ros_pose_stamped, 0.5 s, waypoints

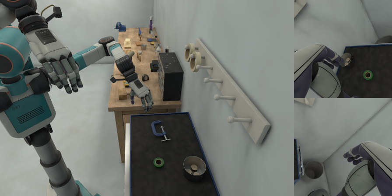R 448 54 714, 0 0 -100, 100 0 0, 93, tips 15 -10 122, 21 103 119, 4 105 123, -13 105 119, -28 101 98. L 404 389 381, -1 0 -100, -100 0 1, 80, tips 15 0 122, 21 -95 122, 4 -96 123, -12 -96 120, -29 -95 102. Camera 920 -143 988, -53 60 -60, 76 66 -1
right_pose: {position: {x: 0.4483, y: 0.0537, z: 0.7143}, orientation: {x: -0.707, y: -0.707, z: 0.000, w: 0.000}}
right_gripper: {position: 0.0931}
right_thumb: {thumb_x: 0.0148, thumb_y: -0.0097, thumb_z: 0.1220}
right_index: {index_x: 0.0213, index_y: 0.1034, index_z: 0.1191}
right_middle: {middle_x: 0.0039, middle_y: 0.1051, middle_z: 0.1229}
right_ring: {ring_x: -0.0126, ring_y: 0.1054, ring_z: 0.1195}
right_little: {little_x: -0.0284, little_y: 0.1015, little_z: 0.0984}
left_pose: {position: {x: 0.4036, y: 0.3891, z: 0.3810}, orientation: {x: 0.706, y: -0.708, z: -0.001, w: 0.003}}
left_gripper: {position: 0.0802}
left_thumb: {thumb_x: 0.0152, thumb_y: -0.0001, thumb_z: 0.1221}
left_index: {index_x: 0.0211, index_y: -0.0950, index_z: 0.1216}
left_middle: {middle_x: 0.0041, middle_y: -0.0955, middle_z: 0.1229}
left_ring: {ring_x: -0.0124, ring_y: -0.0958, ring_z: 0.1195}
left_little: {little_x: -0.0285, little_y: -0.0947, little_z: 0.1020}

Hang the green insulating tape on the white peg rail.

right_pose: {position: {x: 0.4485, y: 0.0539, z: 0.7142}, orientation: {x: -0.707, y: -0.707, z: 0.000, w: 0.001}}
left_pose: {position: {x: 0.4923, y: 0.3891, z: 0.2135}, orientation: {x: 0.707, y: -0.707, z: 0.000, w: 0.000}}
left_gripper: {position: 0.0799}
left_thumb: {thumb_x: 0.0150, thumb_y: 0.0003, thumb_z: 0.1221}
left_index: {index_x: 0.0212, index_y: -0.0943, index_z: 0.1214}
left_ring: {ring_x: -0.0125, ring_y: -0.0958, ring_z: 0.1195}
left_little: {little_x: -0.0285, little_y: -0.0949, little_z: 0.1025}
